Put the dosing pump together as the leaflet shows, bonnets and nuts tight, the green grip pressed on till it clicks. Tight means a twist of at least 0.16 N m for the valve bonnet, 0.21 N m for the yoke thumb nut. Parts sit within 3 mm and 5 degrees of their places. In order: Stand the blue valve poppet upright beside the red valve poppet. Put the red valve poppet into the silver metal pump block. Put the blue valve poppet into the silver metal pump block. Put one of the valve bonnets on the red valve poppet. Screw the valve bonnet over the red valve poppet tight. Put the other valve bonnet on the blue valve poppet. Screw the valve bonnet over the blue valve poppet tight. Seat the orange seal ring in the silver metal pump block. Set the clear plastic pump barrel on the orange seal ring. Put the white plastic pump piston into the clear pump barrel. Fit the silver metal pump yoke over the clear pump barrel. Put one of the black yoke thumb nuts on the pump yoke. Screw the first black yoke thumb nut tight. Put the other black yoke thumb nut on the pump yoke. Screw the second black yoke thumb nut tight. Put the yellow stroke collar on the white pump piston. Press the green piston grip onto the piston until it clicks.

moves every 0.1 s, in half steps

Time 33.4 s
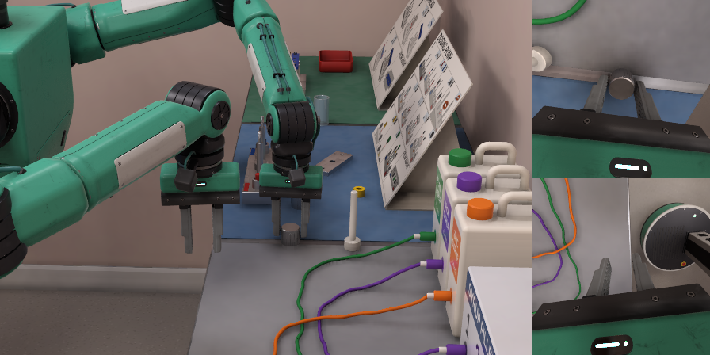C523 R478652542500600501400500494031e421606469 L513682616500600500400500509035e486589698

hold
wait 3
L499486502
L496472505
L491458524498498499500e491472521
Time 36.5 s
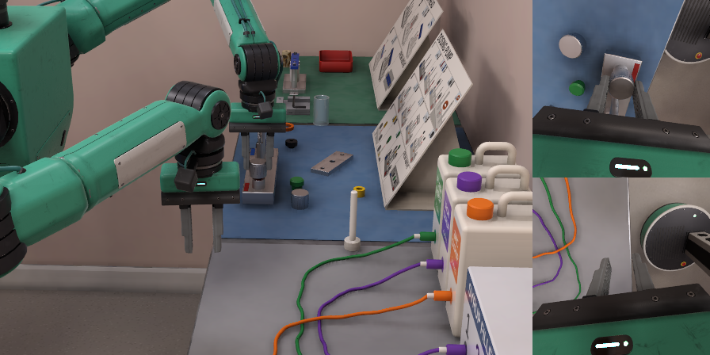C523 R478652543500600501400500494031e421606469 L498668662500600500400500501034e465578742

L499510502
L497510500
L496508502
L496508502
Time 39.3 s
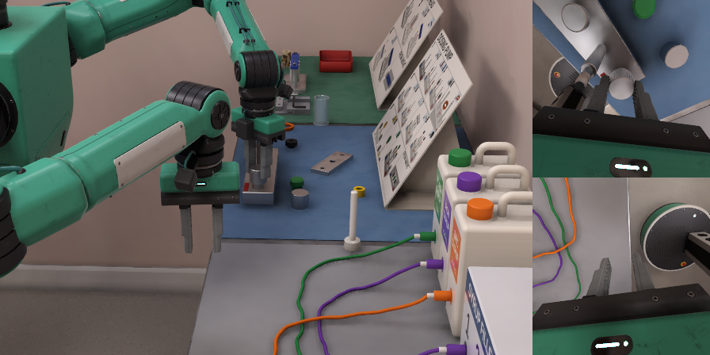C523 R478652543500600501400500494031e421606469 L498672662500600499568499426034e466591746

L497502500500624500500
L497502500500622500500e502512504
L497502500500622500500
L497502500500624500500e503506500
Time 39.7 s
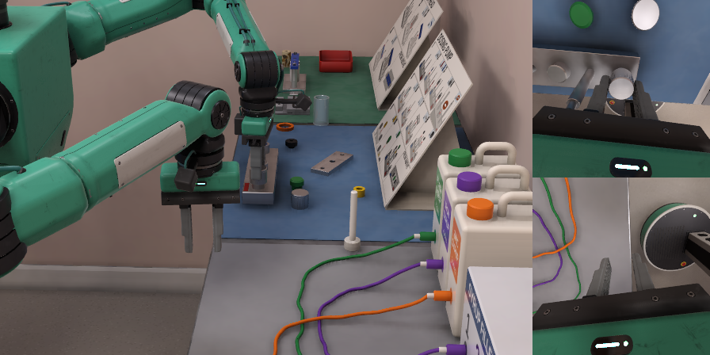C523 R478651543500600501400500494031e421606469 L498672662500600500476500403034e467593747

L497502500499624502500
L497502500500616500500e502506501
L497502500500572500500
L497502500500526500510
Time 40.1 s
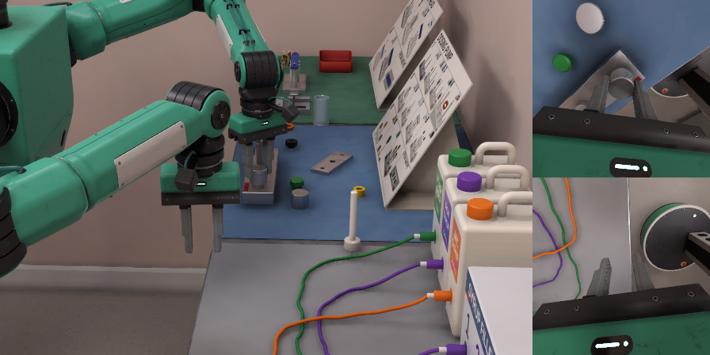C523 R478652543500600501400500494031e421606469 L498672662500600501416500445034e467593747

L497502500500504500507
L497500500500490500500
L500498500498448499500
L500498500498404499500e499494502
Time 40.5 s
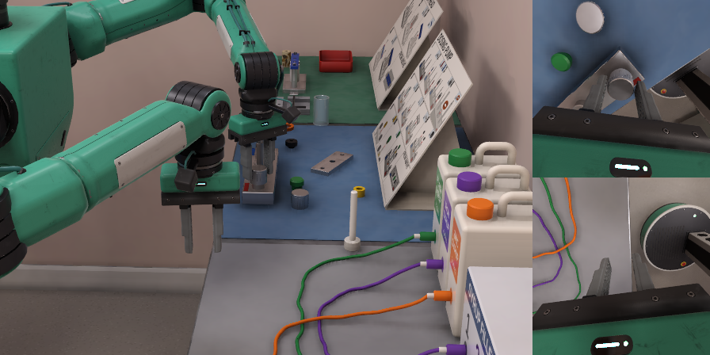C523 R478652542500600501400500494031e421606469 L498672662500600501419500441041e467594747

L499498502498382499500
L499498502500378500500e501490496
L497500500500378500500
L497498500500378500500e502492494
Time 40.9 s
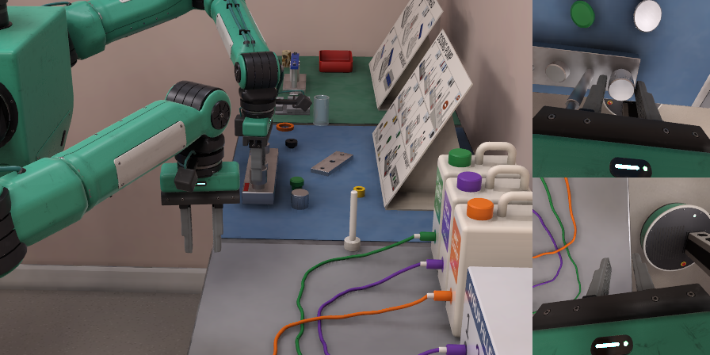C523 R478652543500600501400500494031e421606469 L498672662500600500500500400041e466592747

L497498500500376500500
L499498502500378500500e502492494
L497500503500378500500
L499498502500378500500e501492496
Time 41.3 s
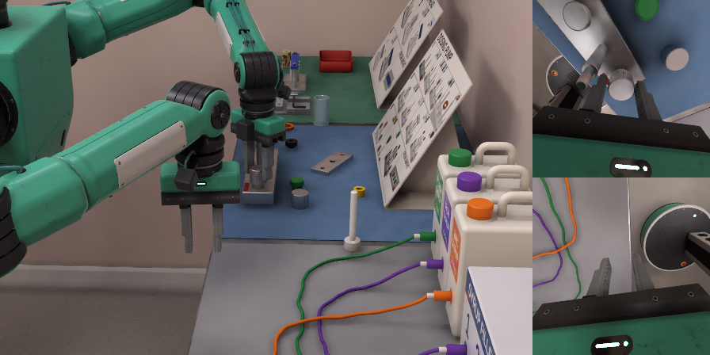C523 R478652543500600501400500494031e421606469 L498672662501600500578499437041e466591746

L499498502500376500500
L499498502500378500500e503490490
L499498502500376500500
L497498500500376500500e502490494
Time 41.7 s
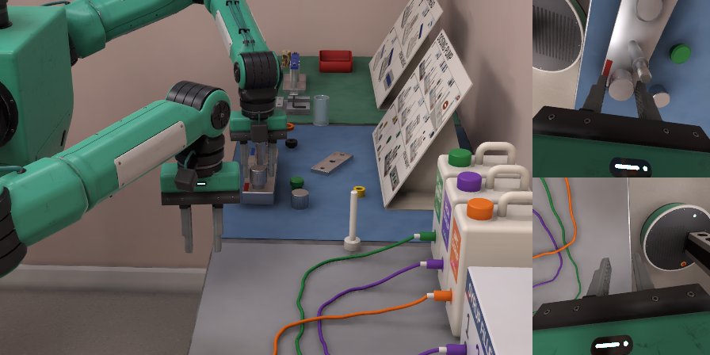C523 R478652542500600501400500494031e421606469 L498672662501600500598499522041e466588746

L497500500499378502500
L499498502500378500500e502488491
L497498503500378500500
L497498500500378500500e502488491
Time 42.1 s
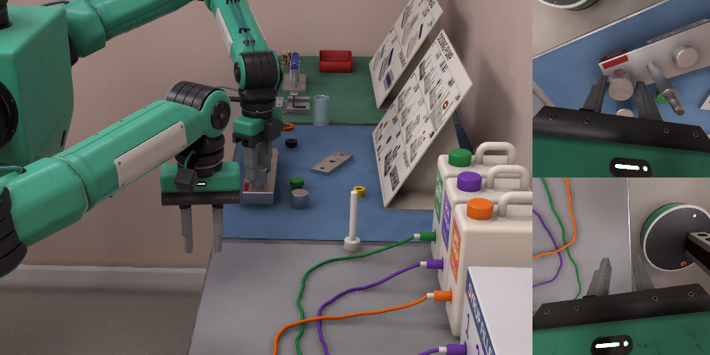C523 R478652543500600501400500494031e421606469 L498672662501600500545500589041e466586745

L497500500499376502500
L499498502500376500500e502488491
L497498503500378500500
L499498502500378500500e501486493
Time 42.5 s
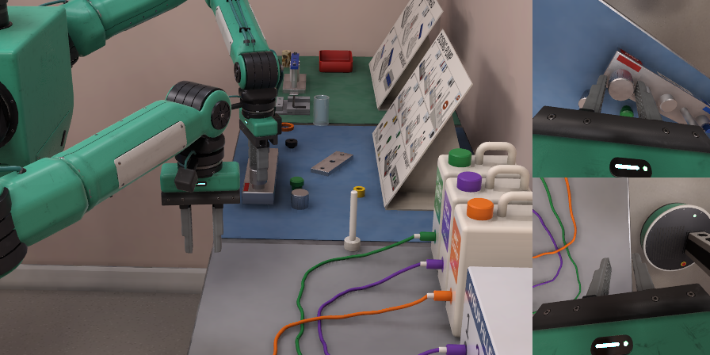C523 R478652543500600501400500494031e421606469 L498672662501600500469500595041e466584744

L499500502500378500500
L499498502500376500500e500484490
L497498500500376500500
L497498500500386500481
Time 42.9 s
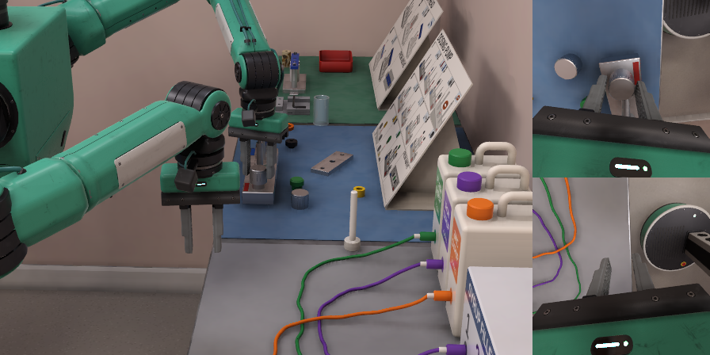C523 R478652542500600501400500494031e421606469 L498672662500600500403500525041e466581742

L496498502500428500500e501492496
L497498503500472500500
hold
hold
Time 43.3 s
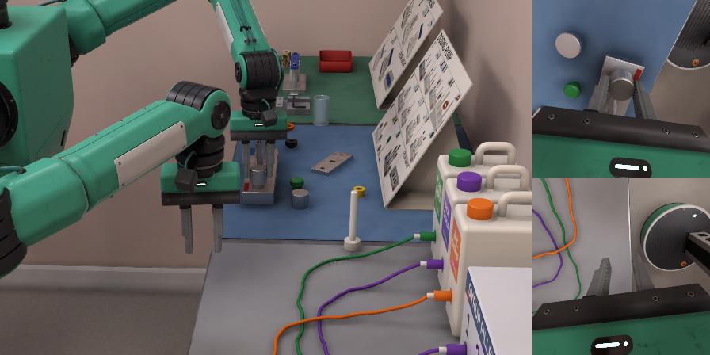C523 R478652542500600501400500494031e421606469 L498672662500600500400500493034e466579742

hold
L497498503500550500500
L497498503498600499500e502514504
L497498503498622499500
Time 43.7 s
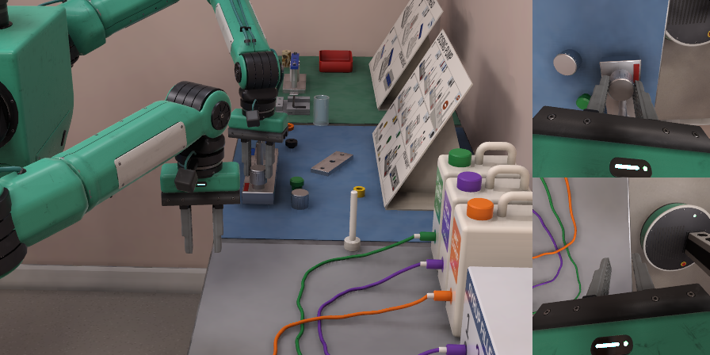C523 R478652542500600501400500494031e421606469 L498672662500600500404500527034e466581742

L497498503498622499500
L499498502498624499500e502516504
L499498502498624499500
L499498502498624499500e502512504
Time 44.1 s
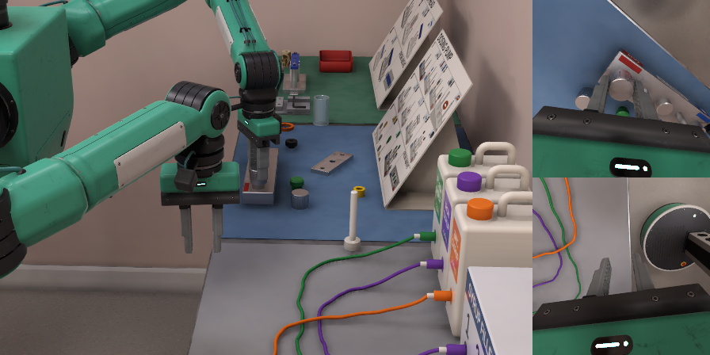C523 R478652542500600501400500494031e421606469 L498672662500600500471500596034e466584744

L499498502498624499500
L499498502498622499500e501512506
L499498502498624499500
L499498502500624500500e501512506
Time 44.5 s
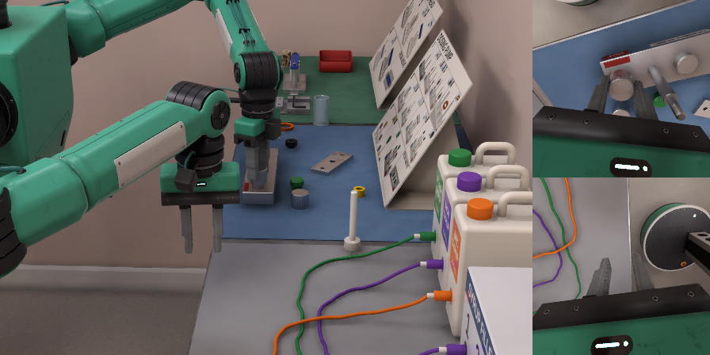C523 R478652542500600501400500494031e421606469 L498672662501600500556499583034e466587745

L499498502500622500500
L497498500499622502500e503510500
L497498500499624502500
L497498500500624500500e503510500
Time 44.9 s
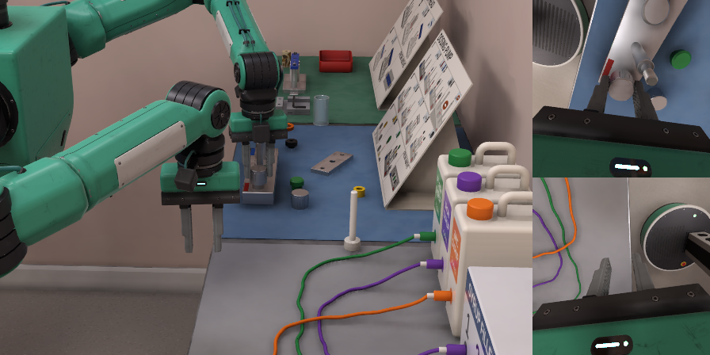C523 R478652543500600501400500494031e421606469 L498672662501600500600499508034e467589746

L497498500500622500500
L497498500500624500500e502508501
L497498500500624500500
L497498500500624500500e502508501
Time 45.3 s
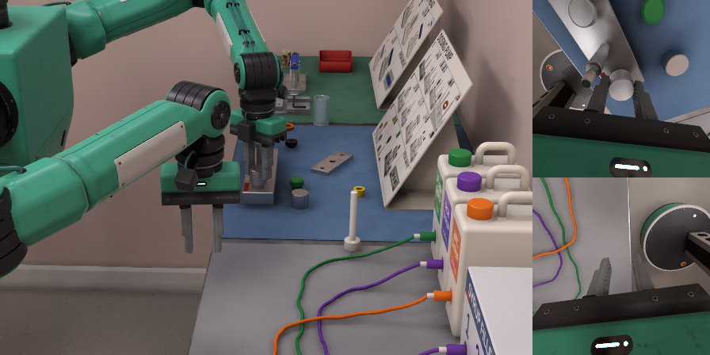C523 R478652543500600501400500494031e421606469 L498673662501600500569499428034e467591746

L497498500500622500500
L497498500500624500500e502508501
L497498500500624500500
L497498500500624500500e502508501
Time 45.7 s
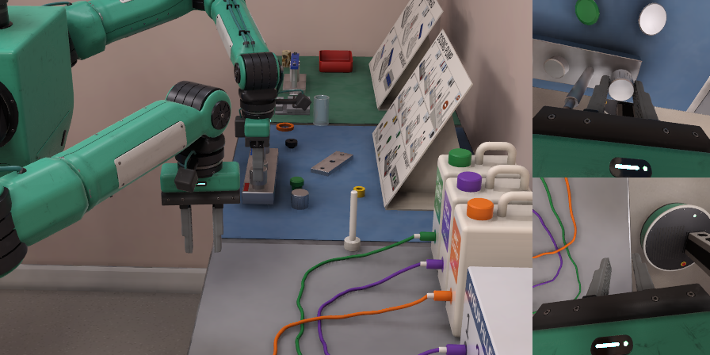C523 R478652543500600501400500494031e421606469 L498673662501600500487500401034e467593747

L497498500500622500500
L497498500500622500500e503502497
L497498500500616500500
L497498500500574500500
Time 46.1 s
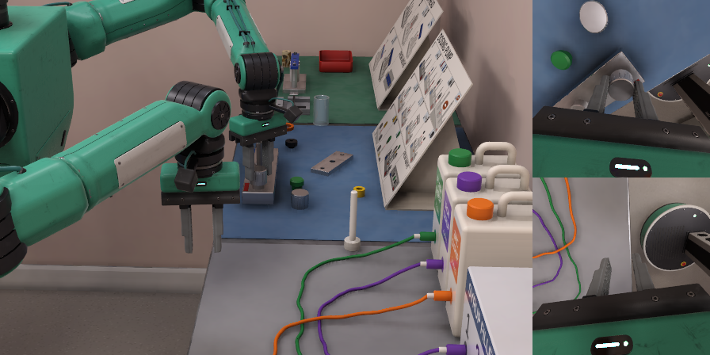C523 R478652543500600501400500494031e421606469 L498673662501600500418500443034e467594747

L497498500500526500510
L497498500500502500507
L497498500500490500500
L499498502500448500500
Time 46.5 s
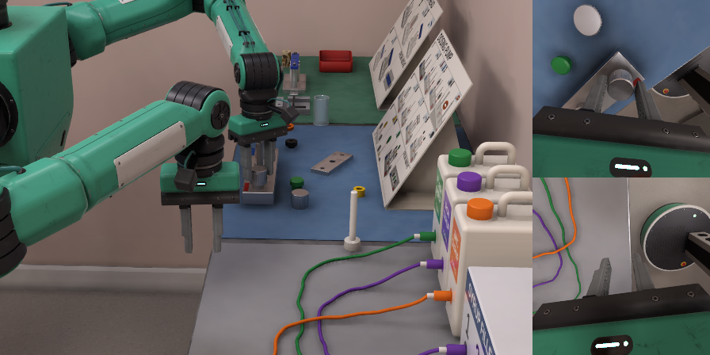C523 R478652542500600501400500494031e421606469 L498673662500600500419500441041e467594747

L497500503500404500500e501494496
L497500503500382500500
L499498502500380500500e502492494
L499498502500378500500
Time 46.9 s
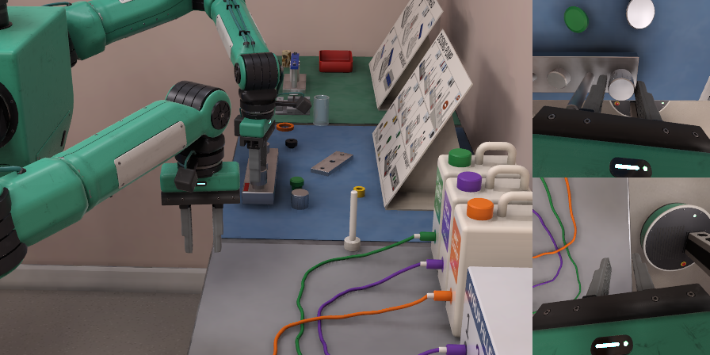C523 R478651543500600501400500494031e421606469 L498673662500600500489500401041e466593747

L499498502500376500500e502492494
L497498500500378500500
L497498500500376500500e502492494
L497500500500376500500
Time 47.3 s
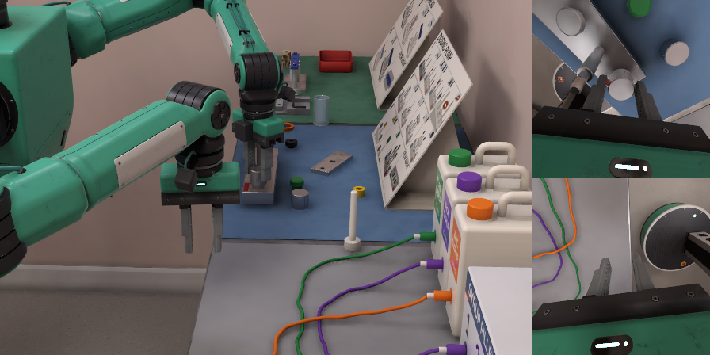C523 R478652543500600501400500494031e421606469 L498673662501600500563499422041e467591746

L499498502500378500500e501490496
L499498502500378500500
L499498502500378500500e501490496
L497500503500376500500
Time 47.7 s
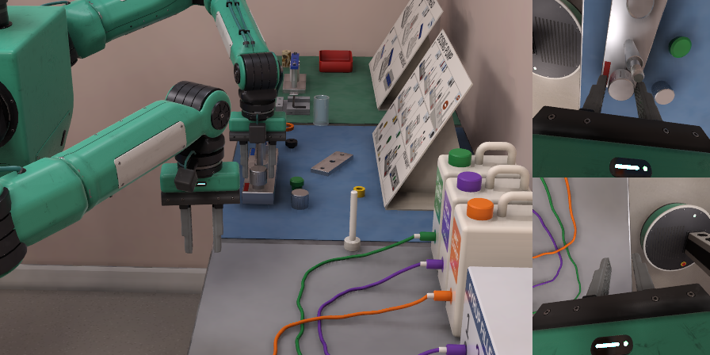C523 R478652543500600501400500494031e421606469 L498673662501600500600499499041e466589746

L497498503500376500500e502490491
L497498500500378500500
L497498500500378500500e503490490
L499498502499378502500
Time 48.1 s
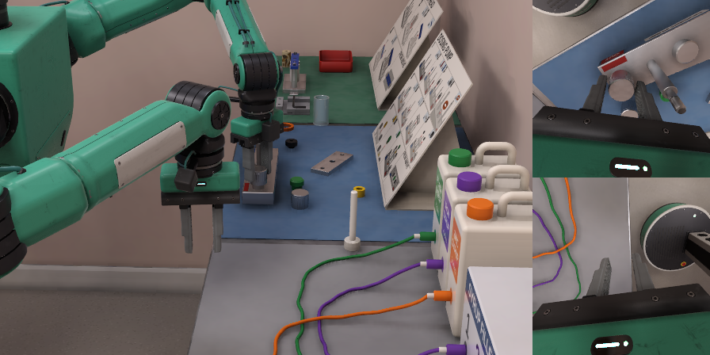C523 R478652542500600501400500494031e421606469 L498673662501600500554499584041e467587745

L499498502499378502500e502490491
L499498502500378500500
L497498500500378500500e502488491
L497498500500376500500
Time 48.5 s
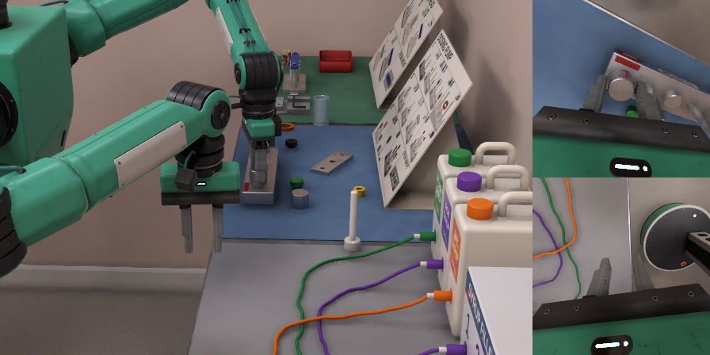C523 R478652543500600501400500494031e421606469 L498673662500600500469500595041e466585744

L499498502500378500500e501488493
L497500503500378500500
L497498503500376500500e499486494
L497498500500376500500
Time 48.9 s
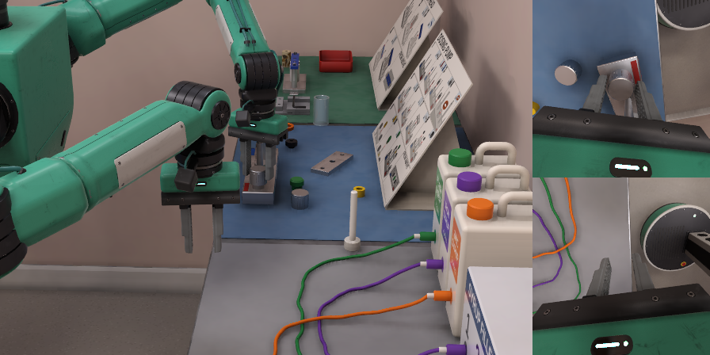C523 R478652543500600501400500494031e421606469 L498673662500600500407500536041e466582743

L497498500500386500481e502484488
L497500500500428500500
L499498502500472500500
hold
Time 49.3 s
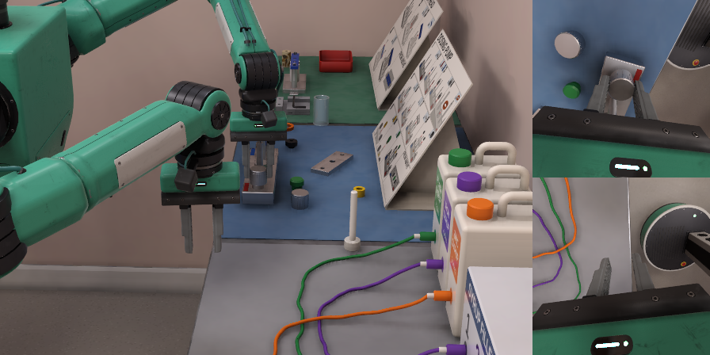C523 R478652542500600501400500494031e421606469 L498673662500600500400500493034e466580742

L499498502500500500500
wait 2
L499498502500550500500
L499498502500600500500
L499498502498620499500e502514504
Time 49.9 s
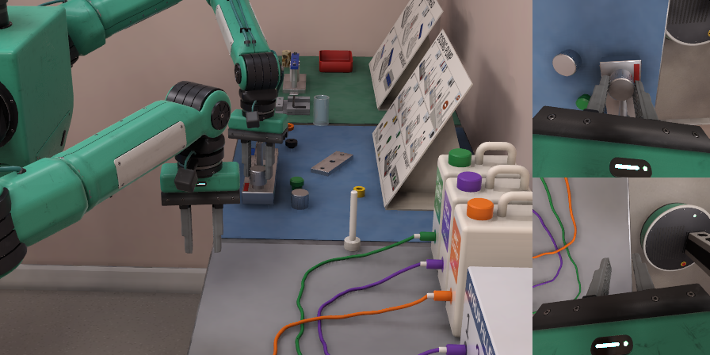C523 R478652542500600501400500494031e421606469 L498673662500600500407500538034e466582743

L499498502498622499500
L499498502498624499500
L497498500498624499500e502516504
L497498500498624499500
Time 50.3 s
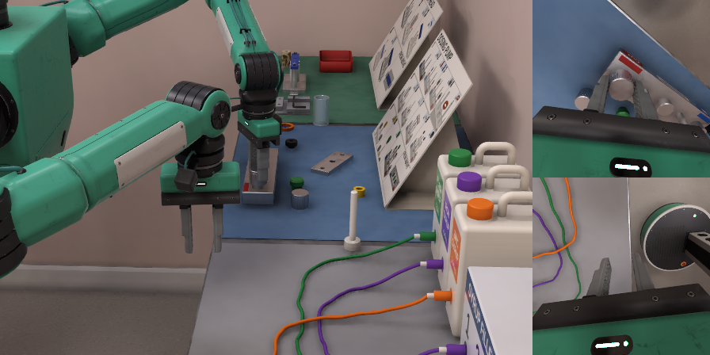C523 R478652543500600501400500494031e421606469 L498673662500600500471500596034e467585744

L497498500498622499500e501512506
L497498500498622499500
L497498500498624499500e501512506
L499498502500624500500
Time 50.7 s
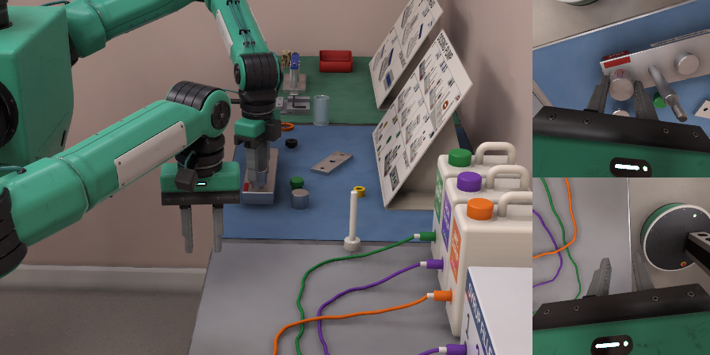C523 R478652543500600501400500494031e421606469 L498673662501600500556499583034e467587745

L499498502499624502500e502508501
L499498502499622502500
L499498502500622500500
L499498502500624500500e501512506
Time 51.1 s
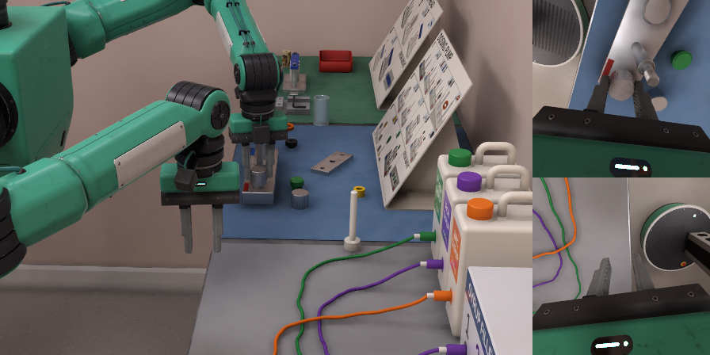C523 R478652542500600501400500494031e421606469 L498673662501600500598499520034e467589746

L499498502500624500500
L499498502500622500500e502506501
L499498502500622500500
L499498502500624500500e502508501
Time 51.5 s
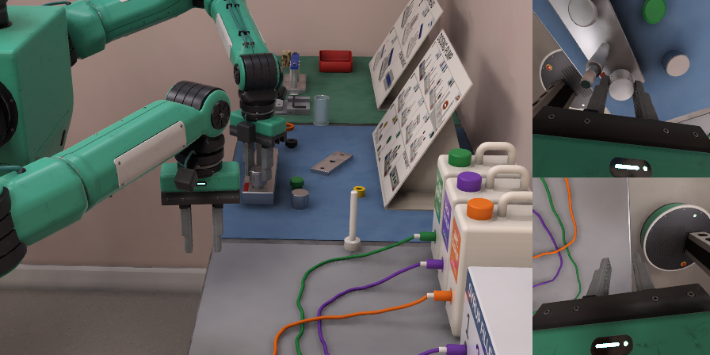C523 R478651542500600501400500494031e421606469 L498673662501600500577499436034e467591746

L499498502500624500500
L499498502500624500500e503506497
L499498502500624500500
L499498502500624500500e503506497
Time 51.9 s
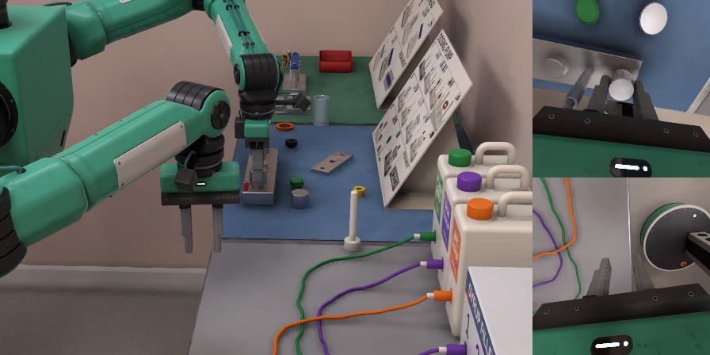C523 R478652542500600501400500494031e421606469 L498673662501600500487500401034e467593747

L499498502500624500500
L499498502500624500500e503504497
L499498502500614500500
L499498502500572500500
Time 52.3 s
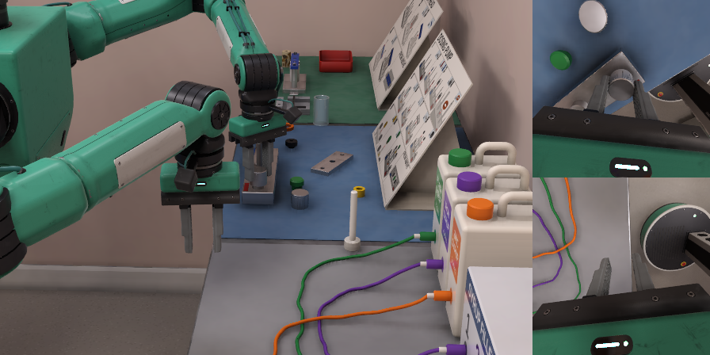C523 R478652542500600501400500494031e421606469 L498673662501600500418500443034e467594747

L497498500500526500510
L497498500500502500507
L497498500500490500500
L499498502500454500500
